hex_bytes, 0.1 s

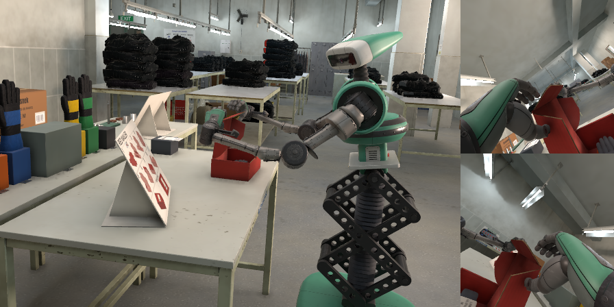R 45 287 2147, -31 44 -84, -15 -90 -41, 60, tips 15 10 124, 21 85 125, 4 84 126, -12 85 122, -27 87 109. L -19 292 1906, 15 44 89, -8 90 -43, 60, tips 15 -9 124, 21 -84 125, 4 -85 125, -13 -85 122, -28 -87 109. Base. Camera 1305, 1 21 98, 100 -5 0

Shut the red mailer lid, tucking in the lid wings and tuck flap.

7FE7DF8468008008005E080080080080080080080080080080080080080080080080F82584A8008008005FB800800800800800800800800800800800800800800800800800800
